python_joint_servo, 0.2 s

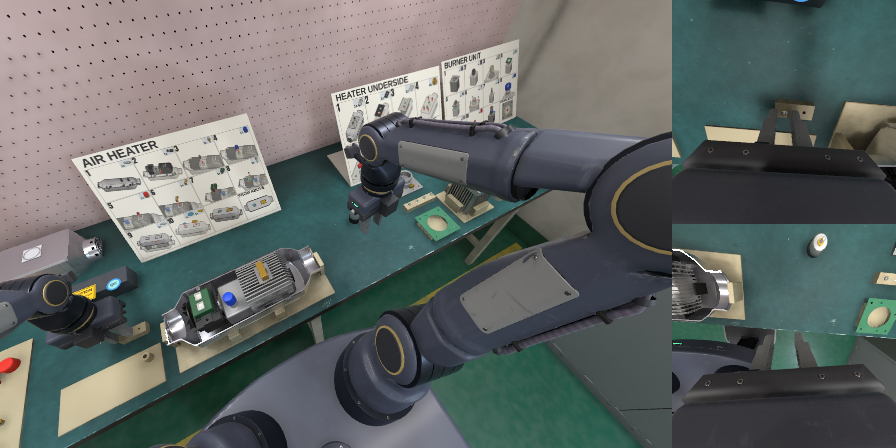R joints 12 -7 10 120 -21 67 -4, 311 -279 193, 0 0 -100, 16 -99 0, 30. L joints 31 27 20 110 -41 47 16, 414 318 36, 0 0 -100, 1 -100 0, 19. Torso joints 517. Base. Head -29 53. Camera 36 -36 672, 52 -29 -80, -49 -87 0
right.servo_j([0.206, -0.115, 0.170, 2.088, -0.360, 1.174, -0.061])
right.gripper.move(0.030)
left.servo_j([0.541, 0.477, 0.350, 1.918, -0.713, 0.824, 0.284])
left.gripper.move(0.019)
torso.move(0.517)
base.move(0.000, 0.000, 0.000)
head.move(-0.507, 0.930)

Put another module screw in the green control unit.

left.servo_j([0.540, 0.478, 0.351, 1.917, -0.712, 0.826, 0.284])
left.gripper.move(0.000)
